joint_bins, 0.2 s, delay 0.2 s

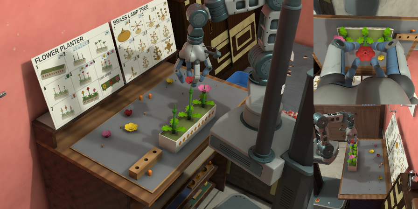R joints 51 -105 -7 119 0 68 -4, 334 101 268, 1 1 -100, 53 85 2, 51, tips 0 -36 157, 35 0 157, 0 35 157, -37 0 157. Torso joints 584. Camera -588 1130 1089, 61 -56 -57, -67 -74 1

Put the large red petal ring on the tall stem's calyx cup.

128 128 129 130 128 125 128 58 128 128 128 128 128 128 128 128 128 128 128 128 128
